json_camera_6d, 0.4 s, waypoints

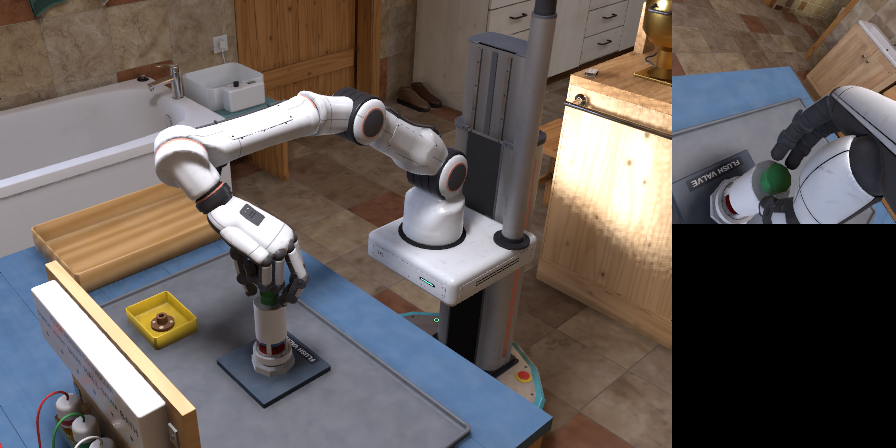R -123 119 1319, 0 86 51, 96 15 -25, 44, tips 21 34 177, 33 99 178, 9 100 178, -14 57 94, -30 55 84. Base. Camera 972, 0 -86 -51
{"arm": {"position": [-0.123, 0.119, 1.319], "rotation": [0.288, -0.492, 0.822, 0.958, 0.152, -0.245], "gripper": 0.044, "thumb": [0.021, 0.034, 0.177], "index": [0.033, 0.099, 0.178], "middle": [0.009, 0.100, 0.178], "ring": [-0.014, 0.057, 0.094], "little": [-0.030, 0.055, 0.084]}, "base": [0.000, 0.000, 0.000]}

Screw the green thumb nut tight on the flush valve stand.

{"arm": {"position": [-0.123, 0.120, 1.320], "rotation": [0.304, -0.492, 0.816, 0.953, 0.154, -0.262], "gripper": 0.035, "thumb": [0.021, 0.041, 0.177], "index": [0.033, 0.093, 0.178], "middle": [0.009, 0.093, 0.178], "ring": [-0.014, 0.058, 0.094], "little": [-0.030, 0.055, 0.084]}, "base": [0.000, 0.000, 0.000]}
